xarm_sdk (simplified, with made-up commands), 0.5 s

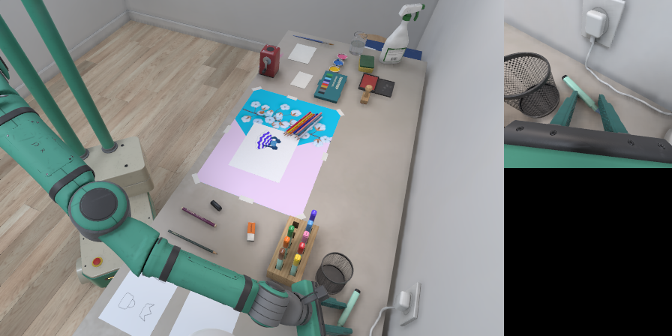R 735 647 18, 23 70 -67, 95 -31 0, 49. Camera 822 355 891, -57 23 -79, 36 93 1
arm.set_servo_cartesian([735.5, 646.8, 17.6, 179.9, -47.9, 71.9])
arm.set_gripper_position(324)

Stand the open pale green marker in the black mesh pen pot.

arm.set_servo_cartesian([737.6, 645.3, 18.2, 179.9, -47.9, 71.9])
arm.set_gripper_position(265)
